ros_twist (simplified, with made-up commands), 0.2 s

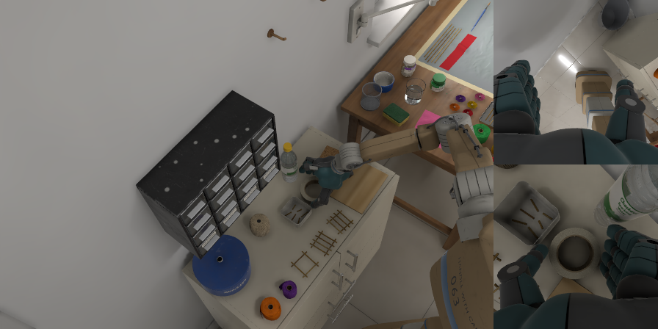R 349 -627 47, 44 -14 -89, -10 -99 10, 110, tips 0 -69 181, 43 67 184, 14 67 184, -14 67 184, -43 67 184. L 652 241 276, 0 0 -100, 0 -100 0, 156, tips 0 97 180, 43 -93 183, 14 -93 183, -14 -93 183, -43 -93 183. Camera 487 267 1653, 6 -54 -84, -99 9 -12

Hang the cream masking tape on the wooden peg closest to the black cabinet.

right_twist: {linear: {x: 0.001, y: -0.001, z: -0.022}, angular: {x: 0.00, y: 0.00, z: 0.00}}
right_gripper: {position: 0.111}
right_thumb: {thumb_x: 0.000, thumb_y: 0.000, thumb_z: 0.000}
right_index: {index_x: 0.000, index_y: 0.000, index_z: 0.000}
right_middle: {middle_x: 0.000, middle_y: 0.000, middle_z: 0.000}
right_ring: {ring_x: 0.000, ring_y: 0.000, ring_z: 0.000}
right_little: {little_x: 0.000, little_y: 0.000, little_z: 0.000}
left_twist: {linear: {x: 0.000, y: 0.000, z: 0.000}, angular: {x: 0.00, y: 0.00, z: 0.00}}
left_gripper: {position: 0.156}
left_thumb: {thumb_x: 0.000, thumb_y: 0.000, thumb_z: 0.000}
left_index: {index_x: 0.000, index_y: 0.000, index_z: 0.000}
left_middle: {middle_x: 0.000, middle_y: 0.000, middle_z: 0.000}
left_ring: {ring_x: 0.000, ring_y: 0.000, ring_z: 0.000}
left_little: {little_x: 0.000, little_y: 0.000, little_z: 0.000}
